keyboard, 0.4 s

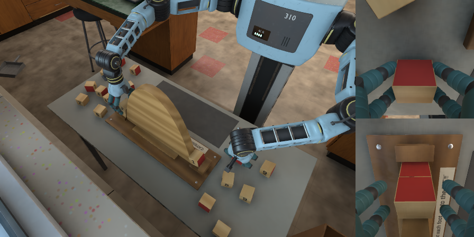R -233 663 592, 6 100 -5, 61 0 79, 68, tips 19 -42 131, 19 42 131, -19 42 131, -19 -42 131. L 238 732 378, 23 93 27, -76 0 65, 40, tips 18 28 131, 19 -28 131, -19 -28 131, -19 28 131. Base. Camera 1520, -1 79 61, 100 1 0

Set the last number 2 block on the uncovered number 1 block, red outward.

R> a15 r63 s17 i2 q20 j1 L> d32 r75 s10 k5 q10 x15
